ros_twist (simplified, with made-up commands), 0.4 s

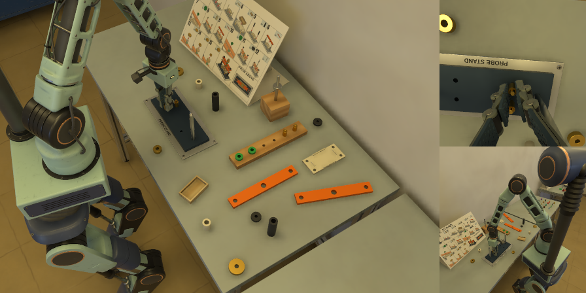R 334 225 52, 0 0 -100, -51 86 0, 13. Base. Camera 181 -766 1168, 19 55 -81, 94 -34 -1

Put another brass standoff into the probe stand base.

twist: {linear: {x: 0.000, y: 0.000, z: -0.025}, angular: {x: 0.00, y: 0.00, z: 0.00}}
gripper: {position: 0.007}
cmd_vel: {linear: {x: 0.000, y: 0.000}, angular: {z: 0.000}}
